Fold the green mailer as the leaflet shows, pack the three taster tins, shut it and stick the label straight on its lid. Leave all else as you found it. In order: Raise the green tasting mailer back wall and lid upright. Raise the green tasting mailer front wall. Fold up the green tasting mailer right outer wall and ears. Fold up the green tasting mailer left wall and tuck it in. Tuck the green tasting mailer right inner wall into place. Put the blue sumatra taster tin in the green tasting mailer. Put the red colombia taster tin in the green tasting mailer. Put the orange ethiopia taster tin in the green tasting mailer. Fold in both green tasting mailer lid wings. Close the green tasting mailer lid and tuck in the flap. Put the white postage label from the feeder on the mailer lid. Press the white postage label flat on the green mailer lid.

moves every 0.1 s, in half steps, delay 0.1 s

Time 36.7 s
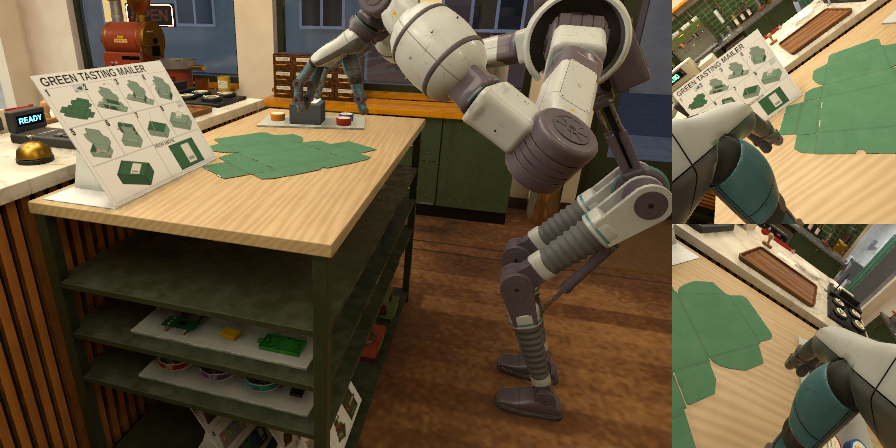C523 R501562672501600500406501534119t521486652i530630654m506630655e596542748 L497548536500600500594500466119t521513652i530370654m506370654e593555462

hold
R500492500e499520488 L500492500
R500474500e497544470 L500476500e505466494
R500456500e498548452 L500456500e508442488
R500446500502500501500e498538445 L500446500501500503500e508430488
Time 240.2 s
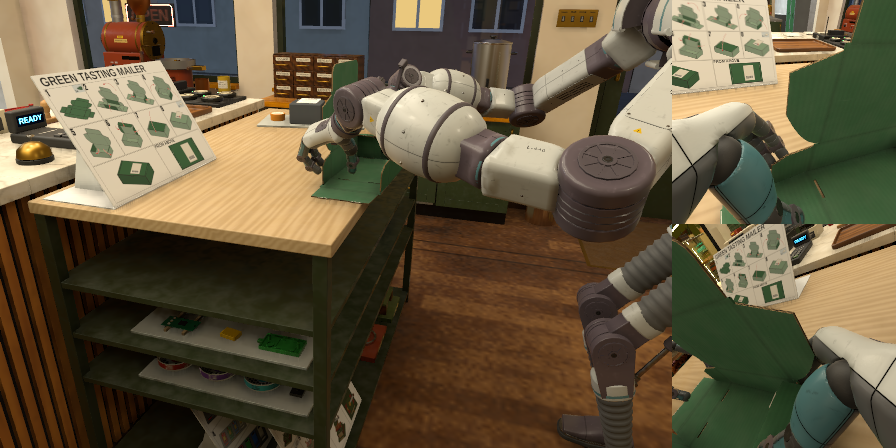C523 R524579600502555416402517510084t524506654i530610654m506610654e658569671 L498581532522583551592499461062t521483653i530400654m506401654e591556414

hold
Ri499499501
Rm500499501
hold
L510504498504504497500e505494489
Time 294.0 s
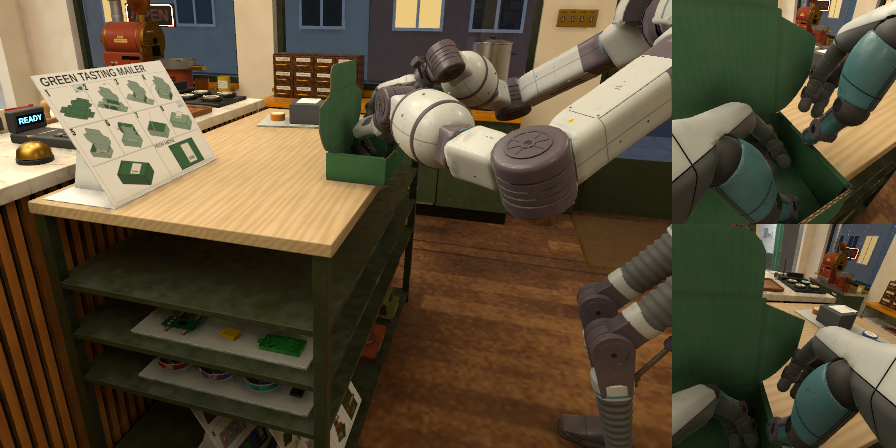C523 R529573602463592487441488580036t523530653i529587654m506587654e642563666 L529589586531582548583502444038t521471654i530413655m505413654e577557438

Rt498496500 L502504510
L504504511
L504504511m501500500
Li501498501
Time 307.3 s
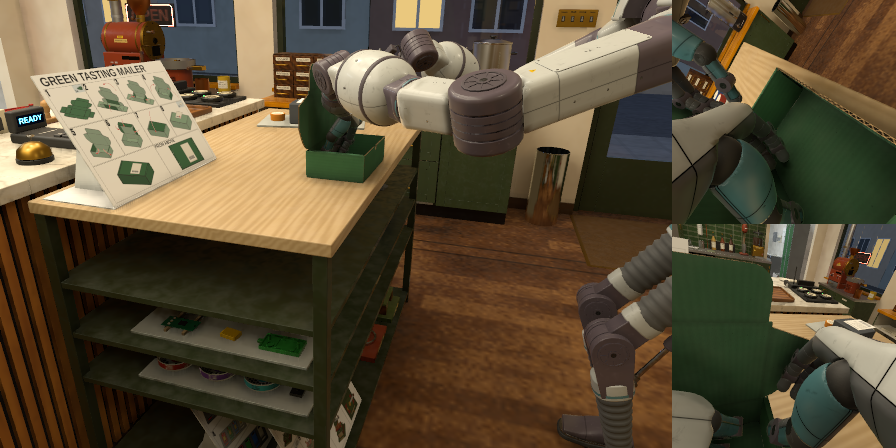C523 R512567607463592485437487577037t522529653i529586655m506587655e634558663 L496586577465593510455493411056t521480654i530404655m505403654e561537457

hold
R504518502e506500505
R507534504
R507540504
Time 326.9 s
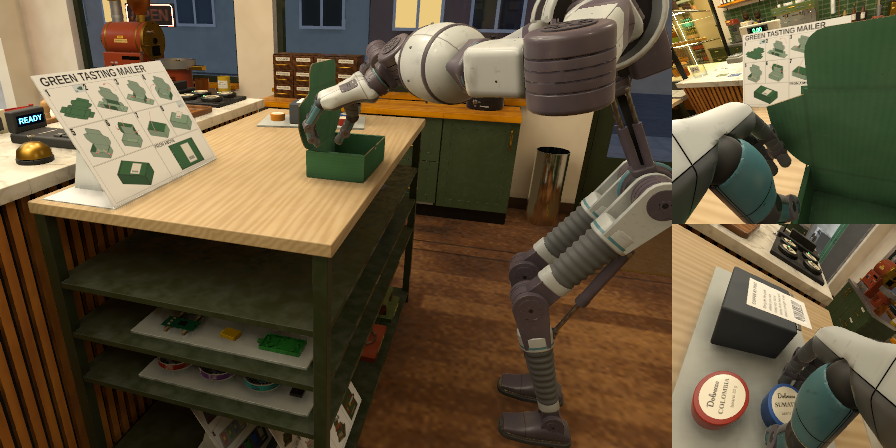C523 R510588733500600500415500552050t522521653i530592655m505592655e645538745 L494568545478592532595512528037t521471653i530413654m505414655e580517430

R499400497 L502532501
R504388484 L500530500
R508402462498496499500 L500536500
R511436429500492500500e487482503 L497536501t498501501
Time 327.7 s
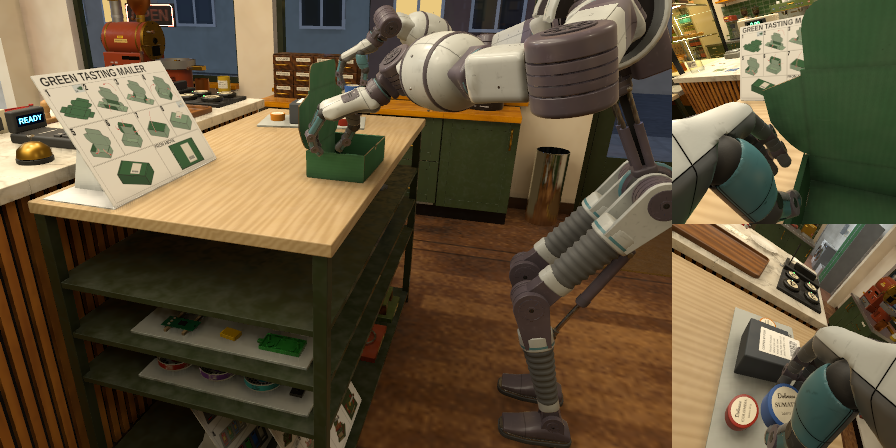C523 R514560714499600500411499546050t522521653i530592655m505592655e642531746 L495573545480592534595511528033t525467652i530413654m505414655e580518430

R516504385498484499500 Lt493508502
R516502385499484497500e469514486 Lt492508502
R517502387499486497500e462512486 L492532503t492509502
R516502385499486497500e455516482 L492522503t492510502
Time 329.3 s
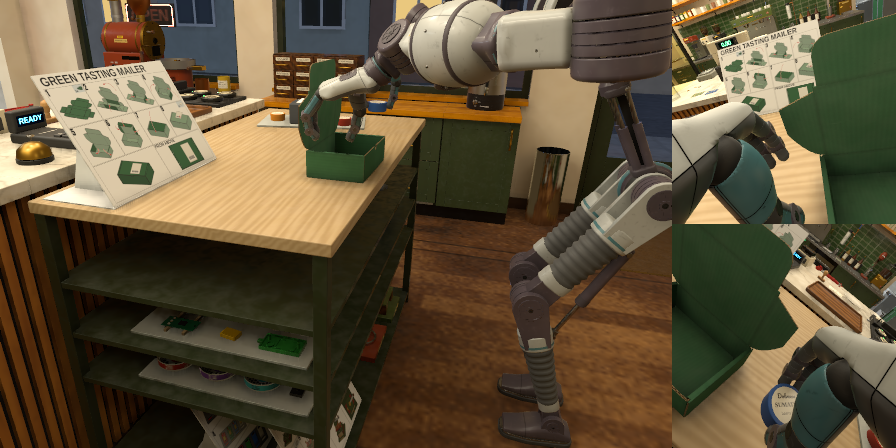C523 R530561623500600500400500508050t522521653i530592655m505592655e600547720 L498562534488596526599513500062t521483653i530401655m505401654e592504422

R464506390498484499500e423508417 L507478454485536499500
R461504391498484499500e430504417 L509478455486536497500
R460504393500486500500e435504416 L509476455487534498500
R461504391499486502500e439500413 L509476455487534498500
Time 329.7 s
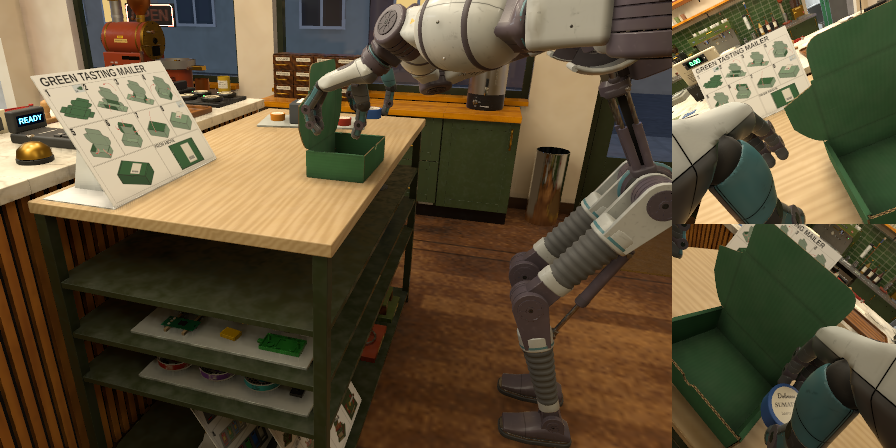C523 R524562600501600500400501497050t522521653i530592655m505592655e584549703 L500558525494598518596510474064t521485653i530400654m505400654e601497419

R460506393499486502500e444500416 L512478454486536497500
R459510394499486502500e450498417 L510478454486536497500
R455514399497486501500e457498420 L509478455487534500500
R448524407t500514498m501494499e465502422 L510478458487534500500
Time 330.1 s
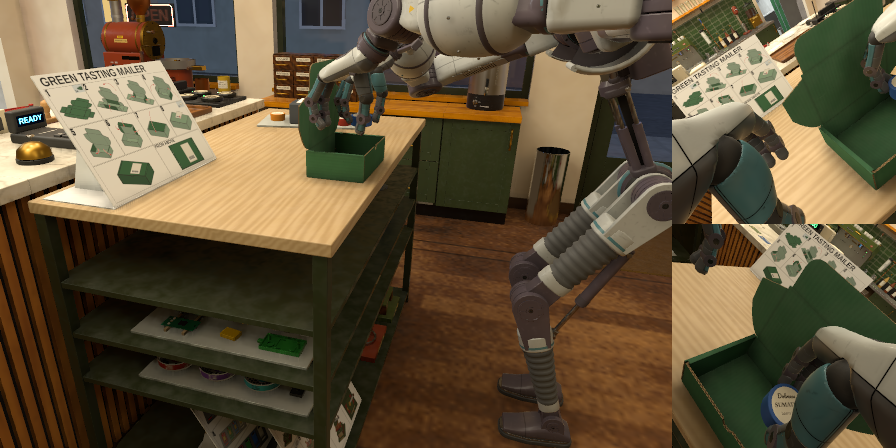C523 R516563578500600501401501488050t522521653i530592655m505592655e572548685 L502553515498600509586506450064t521485653i530400654m505400654e607493417

R444532420499496502500e473506430 L509480460486532497500
R462524452499498502500 L506486474490522497500
R484512483
hold
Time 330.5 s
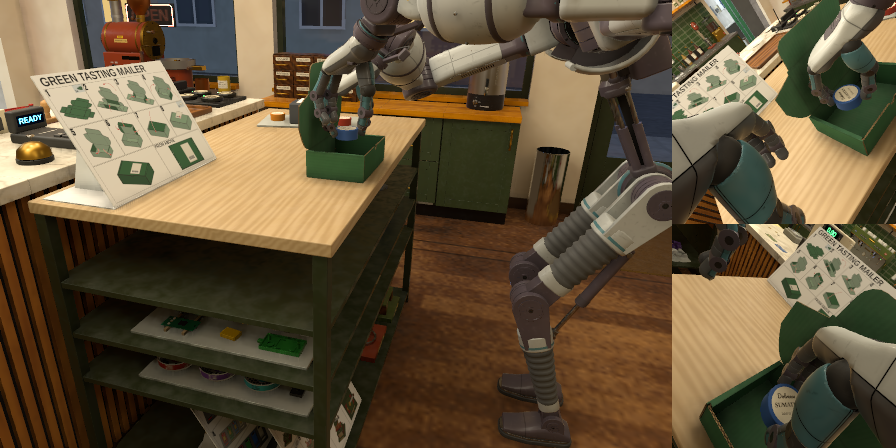C523 R506568562501600501401501483050t522521653i530592655m506592655e565548671 L504549507500600500574500433064t521485653i530400654m505400654e610491416

hold
hold
R498500499499500502500
hold
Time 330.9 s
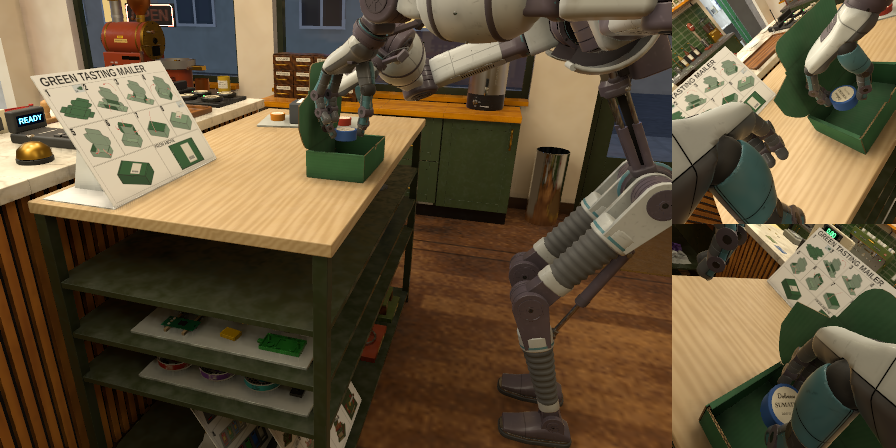C523 R506568562500600500401500483050t521521653i530592655m506592655e566549671 L504549507500600500574500432064t521485653i530400654m505400654e610491416

hold
L500500500
hold
hold
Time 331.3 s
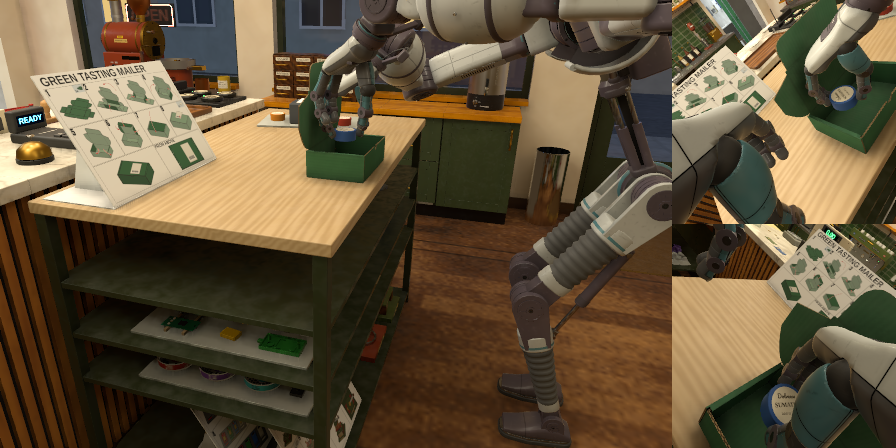C523 R506568562500600500401500483050t521521653i530592655m506592655e566549671 L504549507500600500574500432064t521485653i530400654m505400654e610491416

hold
R502544501
R503586504
R504604504e529548510 L500502500
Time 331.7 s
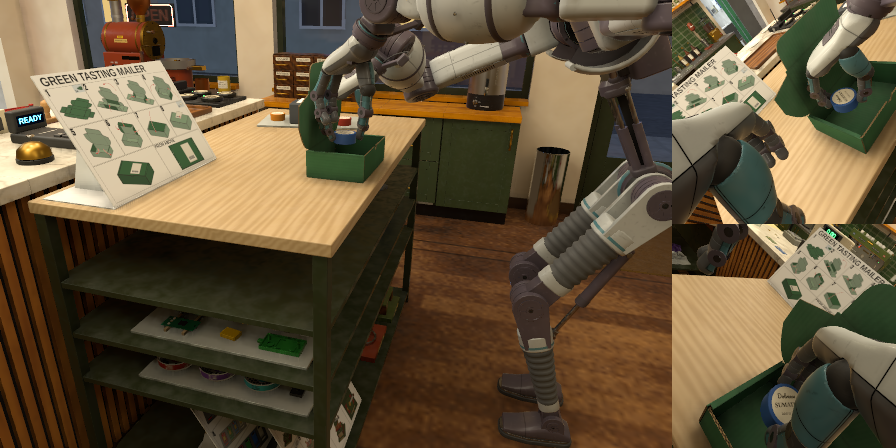C523 R506573562500600500401500483050t521521653i530592655m506592655e567550672 L504549507500600500574500432064t521485653i530400654m505400654e610491416

R501584503e522532509
R500558500
R500538500500500500500t500511499i499493499m500496499
R500518500t500504500i500498500m500499500
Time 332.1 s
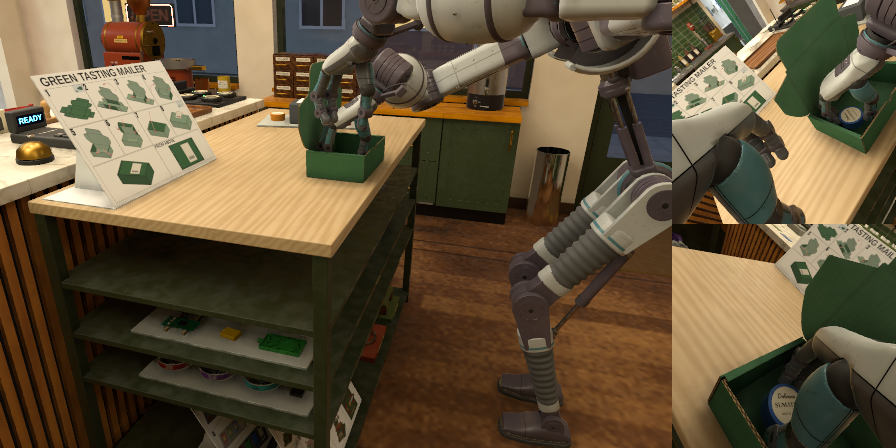C523 R506589562500600500401500483050t521521653i530592655m506592655e571558673 L504549507500600500574500432064t521485653i530400654m505400654e610491416

Rt500499500i500501500m500501500
hold
Ri500501500m500501500
Rt500499500i500501500m500501500
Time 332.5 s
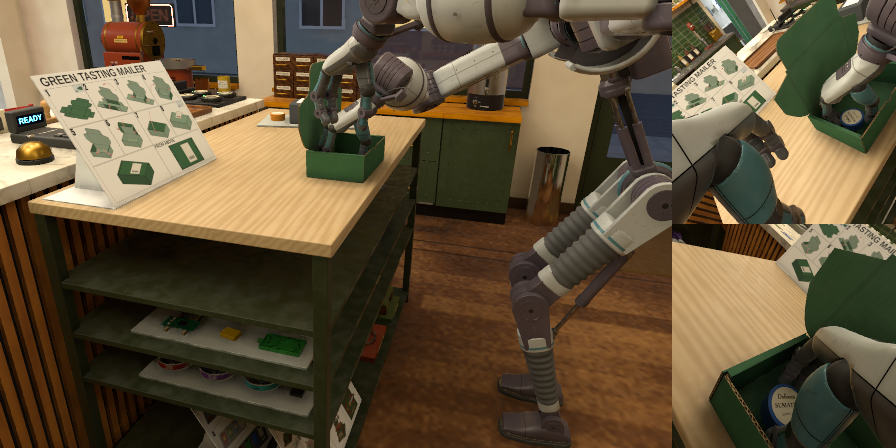C523 R506590562500600500401500483054t521519653i530593655m506594655e572559673 L504549507500600500574500432064t521485653i530400654m505400654e610491416

Rt500497500i500503500m500503500
Rt500495500i500505500m500505500
Rt500497500
Rt501500500
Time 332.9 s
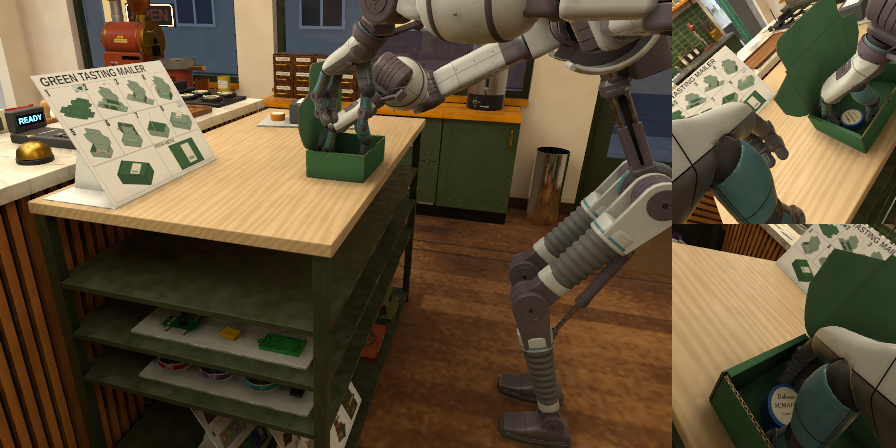C523 R506590562500600500401500483061t521516653i530597655m506598655e572559673 L504549507500600500574500432064t521485653i530400654m505400654e610491416

Rt500502500m500501499
Rm500500499
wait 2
R500458500
R502416501
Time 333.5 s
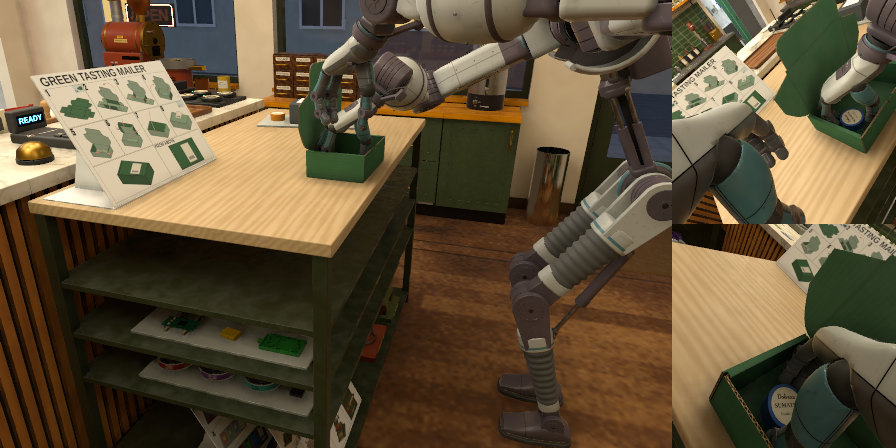C523 R506590562500600500401500483061t521517653i530599655m506599654e572559673 L504549507500600500574500432064t521485653i530400654m505400654e610491416

R507388504e471448499
R516396513e476448508
R530408533500496500500e491458531
R545432557501490498500e511474557
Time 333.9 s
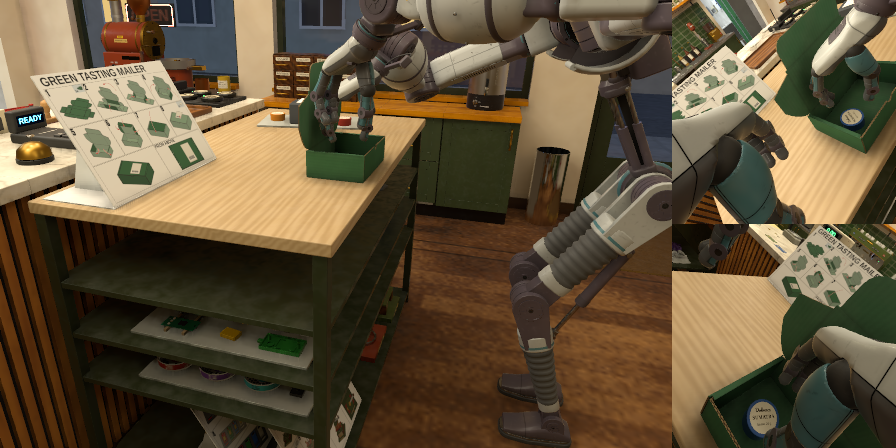C523 R508569564499600500401499483061t521517653i530599655m506599654e568550674 L504549507500600500574500432064t521485653i530400654m505400654e610491416

R554458579501488498500e531488581
R553474594501488498500e546494595
R546490604501488498500e560498602
R539496609501488498500e568498604
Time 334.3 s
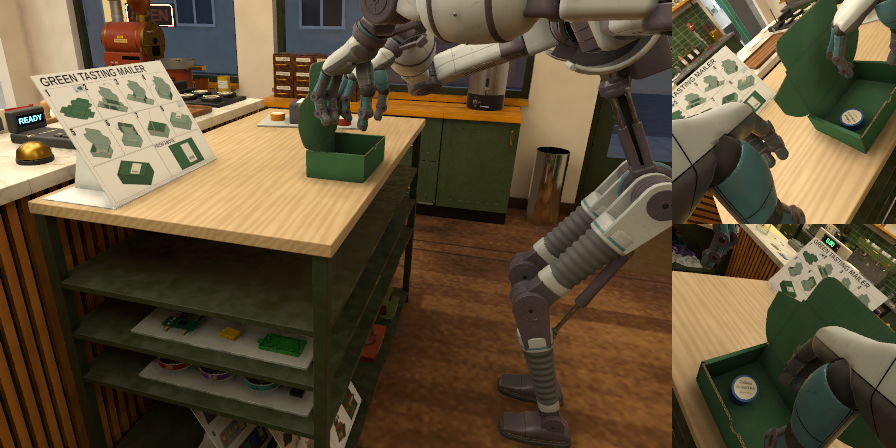C523 R519560580499600500403499475061t521517653i530599655m506599654e573547688 L504549507500600500574500432064t521485653i530400654m505400654e610491416

R534500609501488498500e576496603
R534502609501488498500e581494601
R533498608501488498500e587488598
R533498608499488497500e594486594
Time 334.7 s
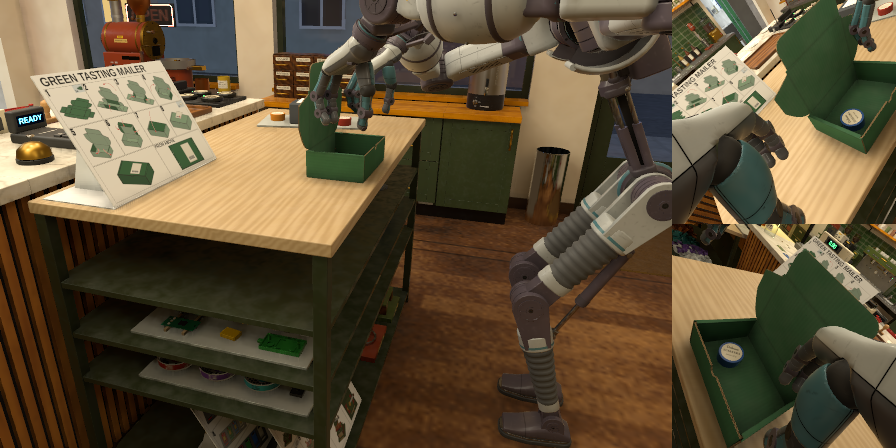C523 R526560602499600500406499467061t521517653i530599655m506599654e588546709 L504549507500600500574500432064t521485653i530400654m505400654e610491416

R527498610499488497500e598482590
R519502613501488498500t500498500i500502500m500502500e599480584
R503502614501488498500t500494500i500505500m500505500e595476573
R488504613501488498500t500491500i500508500m500508500e587474562
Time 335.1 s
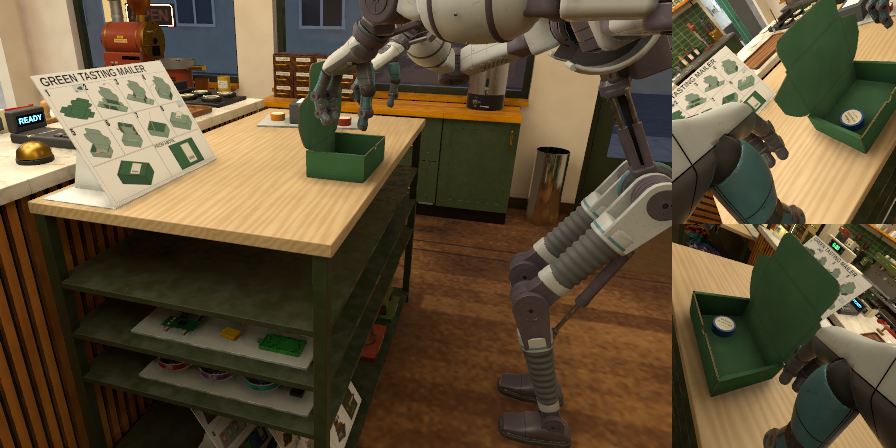C523 R531560624499600500409500458063t521517653i530600655m506600654e607543727 L504549507500600500574500432064t521485653i530400654m505400654e610491416

R477504612500490500500i500507500m500507500
R471506611500490500500
R467506609500490500500
R467506609501488498500
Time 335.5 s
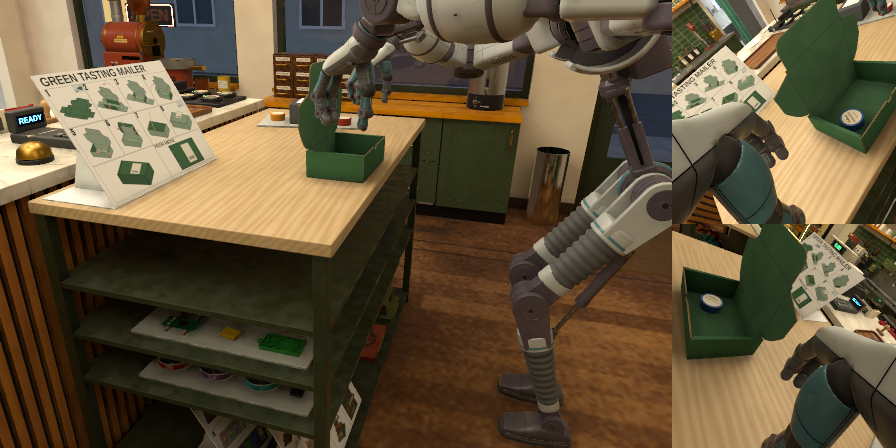C523 R526560646499600500413500451078t521509653i530607655m506607654e623538738 L504549507500600500574500432064t521485653i530400654m505400654e610491416

R470506608501488498500
R470504608500488500500
R468504607500490500500
R467506609500490500500e522482514
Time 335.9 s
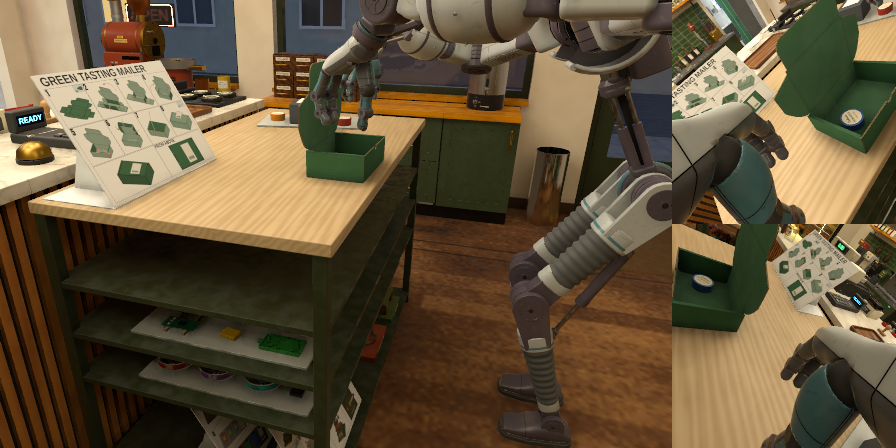C523 R520561668500600500417500444078t521509653i530608655m506608654e632535743 L504549507500600500574500432064t521485653i530400654m505400654e610491416

R468506607500488500500
R469504610502488501500
R470506608502488501500
R470506608500490500500
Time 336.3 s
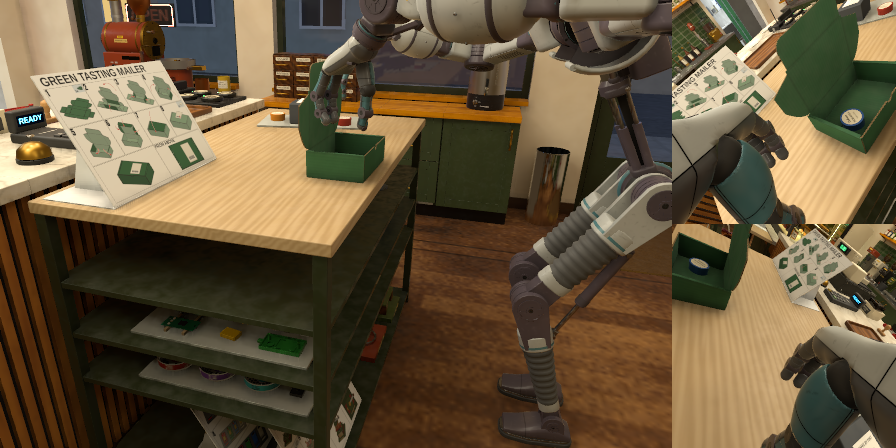C523 R513562690500600500422500437078t521509653i530608655m506608654e636532745 L504549507500600500574500432064t521485653i530400654m505400654e610491416

R469506605501490498500
R471504597503490499500
R482502563
R493500523502498501500
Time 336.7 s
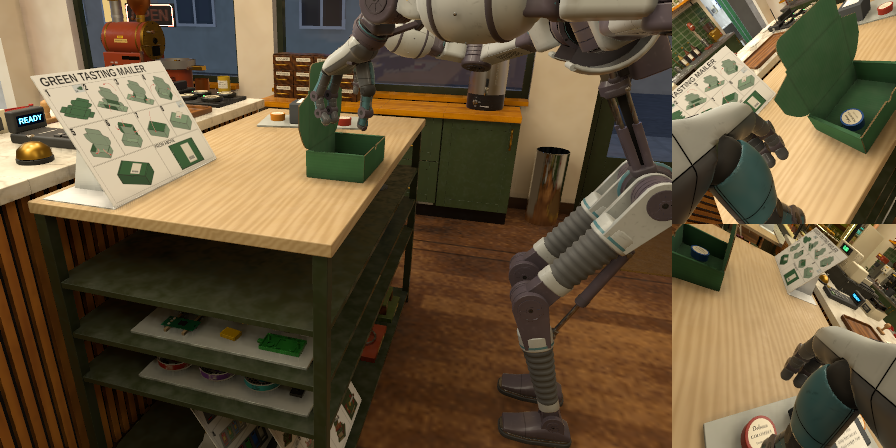C523 R507563711500600499427500431078t521509653i530608655m506608654e633532744 L504549507500600500574500432064t521485653i530400654m505400654e610491416

hold
hold
R501500498
hold
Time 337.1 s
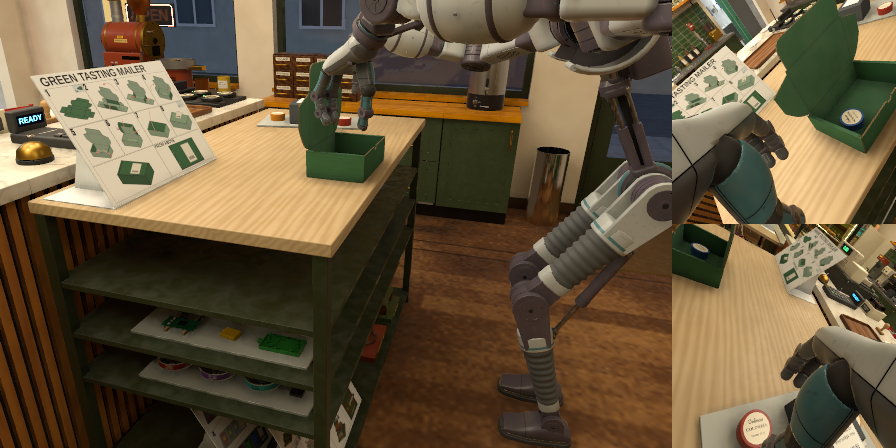C523 R507563712500600500427500431078t521509653i530608655m506608654e632532744 L504549507500600500574500432064t521485653i530400654m505400654e610491416

R500506500
R503524504
R505546507e511508501
R506562510
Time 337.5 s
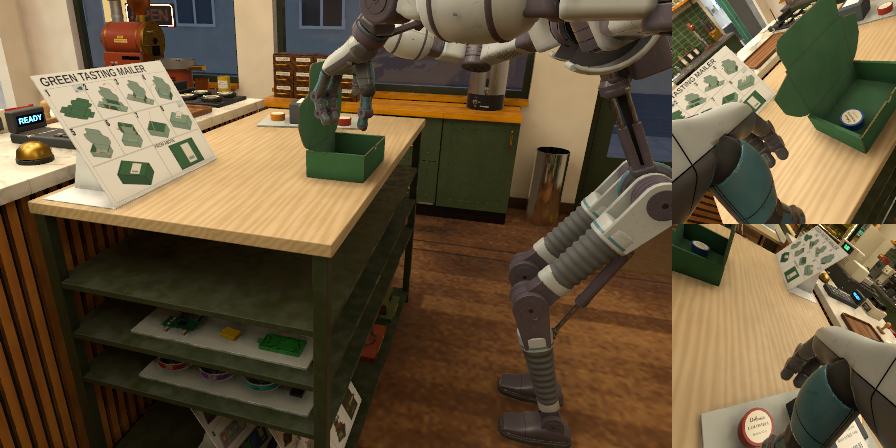C523 R508566712500600500427500431078t521509653i530608655m506608654e633532744 L504549507500600500574500432064t521485653i530400654m505400654e610491416

R506566510
R504578506
R501584503
R498572499
